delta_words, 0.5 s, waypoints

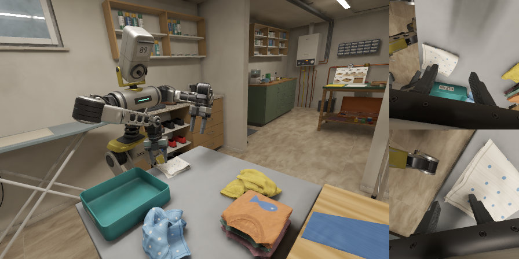R -209 421 807, 2 100 0, 100 -2 0, 55. L -11 289 854, -24 94 -24, 71 0 -70, 60. Base. Camera 460, -2 31 95, 100 7 0

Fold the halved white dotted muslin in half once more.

R left 2 down 24 near 2 cw 1 tipright 1 open 3 L right 0 B500500500
